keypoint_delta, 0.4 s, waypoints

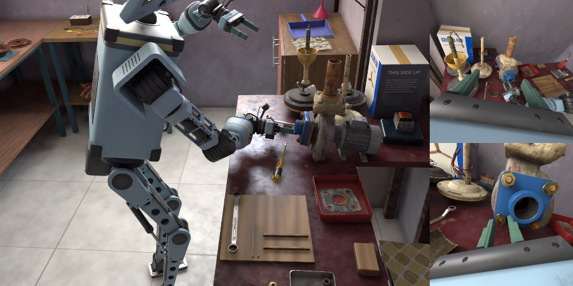R 270 948 1497, 98 16 -14, -5 -49 -87, 27. L 110 593 1706, 79 39 -48, -52 0 -85, 90. Base. Camera 1773, -3 55 83, 100 6 0

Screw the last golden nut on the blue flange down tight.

R500498499492527472509473531 L500500500500499500500499500 B500500500
